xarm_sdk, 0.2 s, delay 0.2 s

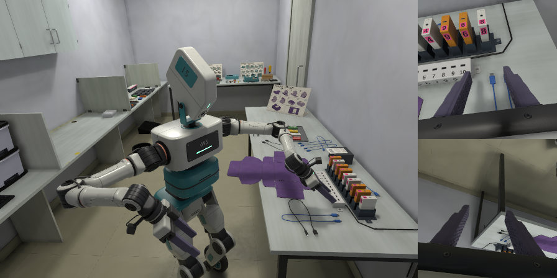R 427 -330 222, 33 47 -82, -82 57 0, 70. L 615 352 118, 53 46 -71, 65 -76 0, 62. Base. Camera 914 -693 860, -66 63 -40, 70 71 -6
right.set_servo_cartesian([427.2, -329.7, 221.8, -179.8, 35.1, -124.6])
right.set_gripper_position(466)
left.set_servo_cartesian([615.2, 352.2, 117.8, -179.7, -44.9, 40.3])
left.set_gripper_position(412)
base.move(0.0, 0.0, 0.0)

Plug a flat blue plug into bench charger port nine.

right.set_servo_cartesian([427.2, -329.8, 221.8, -179.8, 35.1, -124.6])
left.set_servo_cartesian([618.7, 354.0, 98.1, -179.9, -44.9, 40.3])
base.move(-0.3, 0.1, 0.0)
